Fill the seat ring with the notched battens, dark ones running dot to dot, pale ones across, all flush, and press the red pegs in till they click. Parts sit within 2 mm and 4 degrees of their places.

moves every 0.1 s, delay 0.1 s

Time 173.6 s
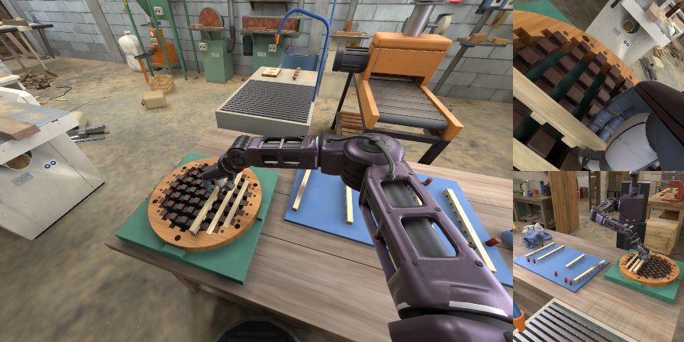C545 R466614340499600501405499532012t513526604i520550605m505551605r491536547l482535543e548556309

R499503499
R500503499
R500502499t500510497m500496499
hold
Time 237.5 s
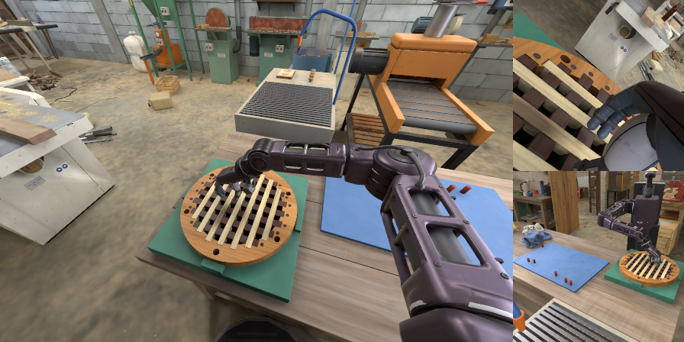C545 R476612336495600497406497533030t513517605i520559605m505559605r491534552l482533547e561559306

R499498499r500500502
hold
Rr500500502
Rl500501501 B500499499
B498492493
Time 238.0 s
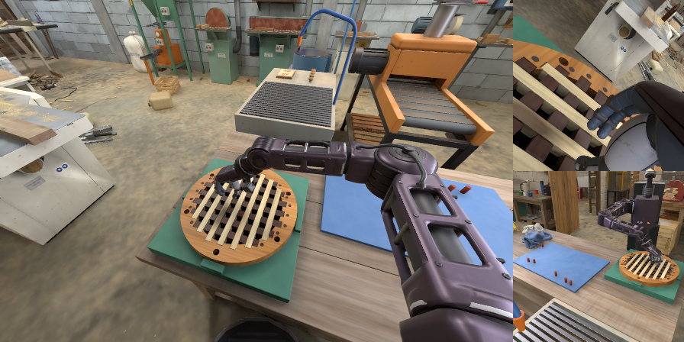C545 R476612336495600497406497533027t513520604i520559605m505559605r491534555l482532549e561559306

B495479482
B492464470
B490452460
B488445454
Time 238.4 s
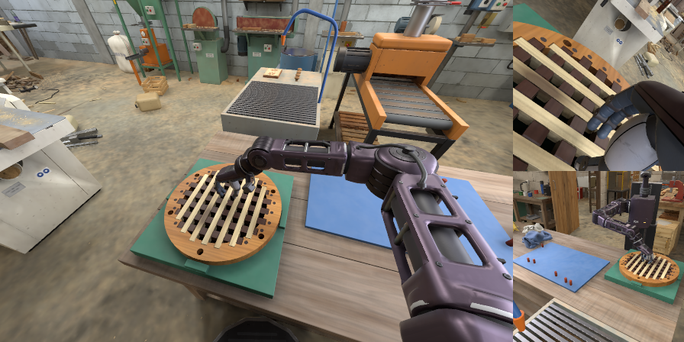C545 R477612336496600497406497533027t513520604i520559605m505559605r491534555l482533550e562559306

B487444453
B488449456
B490457463
B493470474
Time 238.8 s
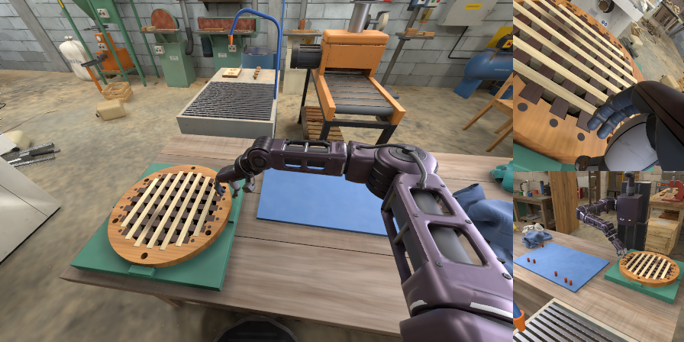C545 R476611336495600497406496533027t513520604i520559605m505559605r491534555l482533550e560559306

B497486488
B499491492
B501483487
B501468475
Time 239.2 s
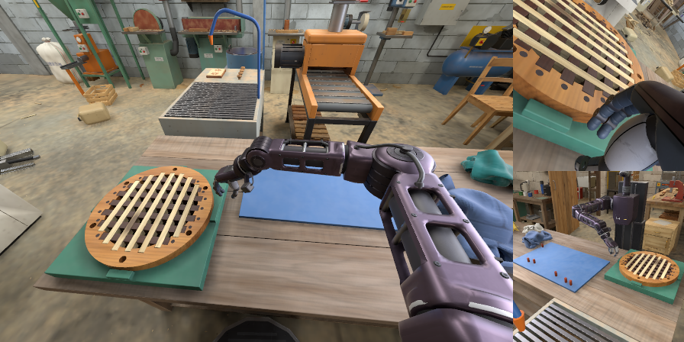C545 R477612336496600497406497533027t513520604i520559605m505559605r491534555l482533550e563559306

B500455465
B500446458
B500442456
B500445458
